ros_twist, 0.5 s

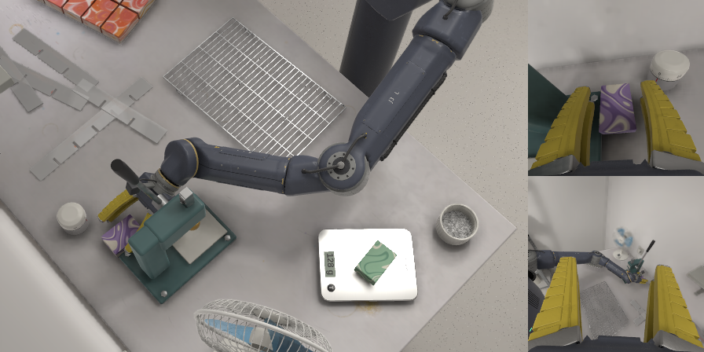R 407 -120 647, 31 91 -28, 95 -31 3, 110. L 891 207 41, 88 16 -45, 18 -98 0, 77. Camera 899 764 1488, -23 -32 -92, -85 52 3

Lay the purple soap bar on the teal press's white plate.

right_twist: {linear: {x: 0.000, y: 0.000, z: 0.000}, angular: {x: 0.00, y: 0.00, z: 0.00}}
right_gripper: {position: 0.110}
left_twist: {linear: {x: 0.000, y: -0.001, z: 0.001}, angular: {x: 0.00, y: 0.00, z: 0.00}}
left_gripper: {position: 0.045}
